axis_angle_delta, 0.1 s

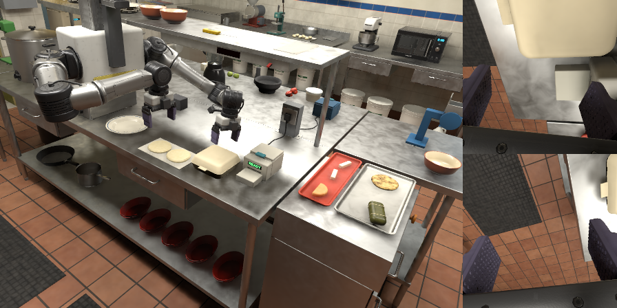R 448 -41 299, 0 0 -100, 0 100 0, 94. L 560 198 180, -2 -14 -99, 17 97 -14, 94. Base. Camera 1370 -691 822, -56 65 -51, 73 68 7

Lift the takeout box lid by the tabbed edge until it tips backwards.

right position: -0.1 0.0 0.0; rotation: 0.76 -0.65 0.05 0.1
left position: -0.1 0.0 0.0; rotation: 0.67 0.74 -0.07 0.1
base: -0.1 0.0 6.2
